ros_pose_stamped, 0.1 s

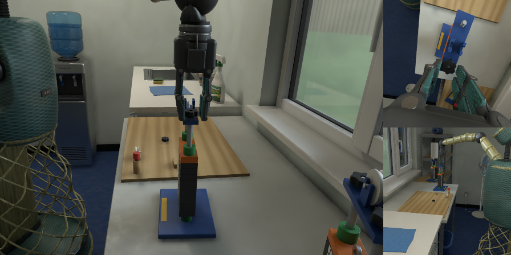R 920 -396 314, 1 0 -100, 94 35 1, 34. Base. Camera 1065 -972 494, -23 91 -35, 97 26 4
pose: {position: {x: 0.9203, y: -0.3957, z: 0.3141}, orientation: {x: 0.570, y: 0.822, z: 0.004, w: 0.002}}
gripper: {position: 0.0345}
base: {forward: 0.0000, left: 0.0000, turn_left: 0.000}

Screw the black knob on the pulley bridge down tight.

pose: {position: {x: 0.9258, y: -0.3898, z: 0.3137}, orientation: {x: 0.350, y: 0.937, z: 0.003, w: 0.003}}
base: {forward: -0.0001, left: 0.0000, turn_left: -0.001}
